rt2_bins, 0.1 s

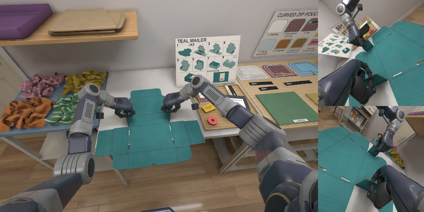R 602 -126 864, 6 7 -100, 13 99 8, 0, tips 17 42 104, 19 56 107, 6 45 62, -10 43 56, -22 41 51. L 601 99 865, 6 -6 -100, -14 99 -7, 0, tips 18 -38 105, 21 -51 107, 7 -45 63, -10 -43 55, -22 -42 51. Base. Head -7 49. Camera 112 -10 1488, 65 -8 -75, -12 -99 0

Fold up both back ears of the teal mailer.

0 128 128 128 128 128 128 254 127 126 129 128 131 129 128 128 128 128 128 128 128 128 128 128 128 128 128 128 128 255 127 130 129 129 125 130 128 128 128 128 128 128 128 128 128 128 128 128 128 128
